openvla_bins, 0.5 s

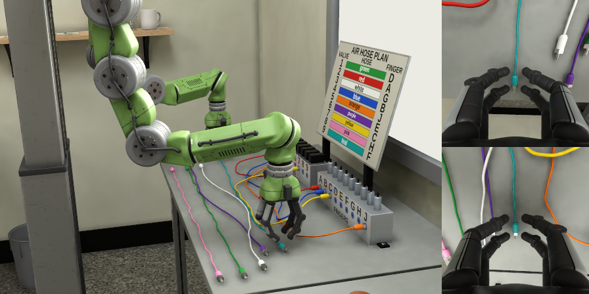R 144 206 1383, 4 96 28, 95 -12 29, 20, tips 19 -17 147, 18 18 147, -18 18 146, -18 -18 146. L -7 11 2076, 4 96 27, -97 10 -21, 19, tips 19 18 146, 18 -17 147, -18 -18 147, -18 18 147. Base. Camera 1429, -4 -96 -28

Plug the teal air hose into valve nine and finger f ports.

129 144 134 125 130 128 39 128 128 128 128 128 128 128 128 128 128 128 128 130 144 131 130 138 130 39 128 128 128 128 128 128 128 128 128 128 128 128 128 128 128
